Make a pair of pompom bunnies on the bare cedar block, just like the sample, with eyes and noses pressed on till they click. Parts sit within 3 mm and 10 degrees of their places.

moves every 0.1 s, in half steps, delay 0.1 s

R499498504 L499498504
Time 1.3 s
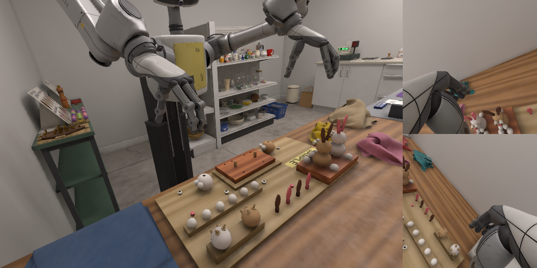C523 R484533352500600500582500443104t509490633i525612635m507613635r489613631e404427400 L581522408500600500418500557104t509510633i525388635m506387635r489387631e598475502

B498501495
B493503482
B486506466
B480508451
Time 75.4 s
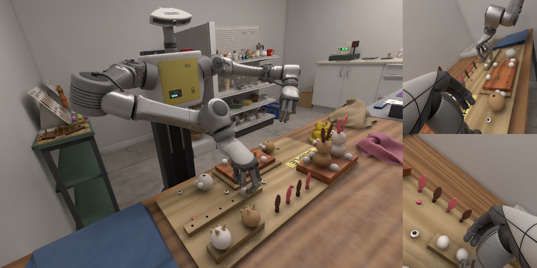C523 R524593368500600500556500417031t515527634i525574635m507575636r489543571e423517379 L583575455479597485516519597044t514479634i526419635m507419635r489457572e600540574

R497516501
R497516501t500501500i500498500m500498500
R497512501t501504501i500495500m500494500
R499508502
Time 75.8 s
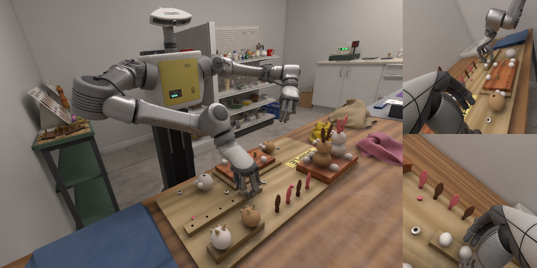C523 R524597368500600500556500417029t515528634i525573635m507573636r489543571e423520380 L583575455479597485516519597044t514479634i526419635m507419635r489457572e600540574

Rt501504500i500495500m500494500
Rt501506500i500495500m500494500
Ri500495500m500494500
Rt500500499i500494500m499500499
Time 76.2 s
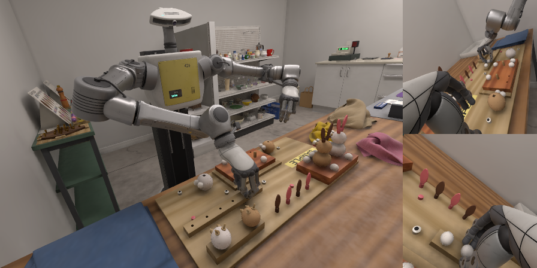C523 R524598368500600500556500417019t515532635i525566636m507567636r489543571e423521380 L583575455479597485516519597044t514479634i526419635m507419635r489457572e600540574

Rt501506498i500498499m499496498
R497498501t501512496i499497498m499494497r500501498
R497494501t501514497m500493498r500500497
R497486501t501512497i499496499r500500497
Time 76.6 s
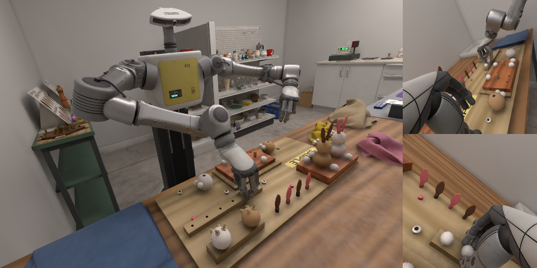C523 R524597368500600500556500417017t516533634i525565635m506566636r489544569e423521380 L583575455479597485516519597044t514479634i526419635m507419635r489457572e600540574

R497478501t501511498r500500497
R496470502t501511497r500500497
R497464505t501511497m500493497r500500497e504474498
R499460512500504500500t501511497r500501497
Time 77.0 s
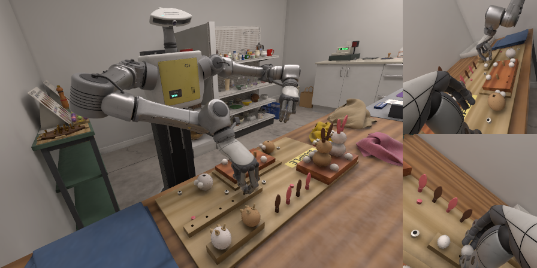C523 R524592368500600500556500417016t516533634i525565635m507567636r489544565e423517379 L583575455479597485516519597044t514479634i526419635m507419635r489457572e600540574

R504454529500510500500t501511497r500501497
R509454552500512500500t500511497r500501497
R513462574500514500500t501512497i499495498m499492497
R515472589498516499500t501514496i499494498m499491496r500501498
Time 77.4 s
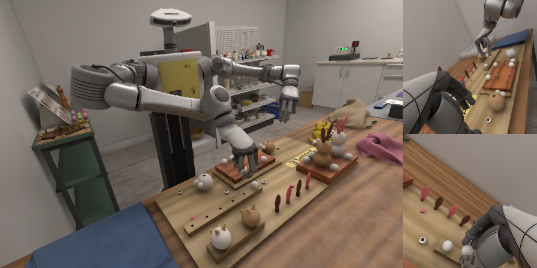C523 R525584376501600499550499414016t516533634i525565635m507567636r489545562e425513380 L583575455479597485516519597044t514479634i526419635m507419635r489457572e601540574

R516484598497516501500t501515496e565498507
R517494600499514502500t501515495r500502499e573504513
R519500602499514502500t501515495e581508519
R519506602500514500500t500515495e584516522
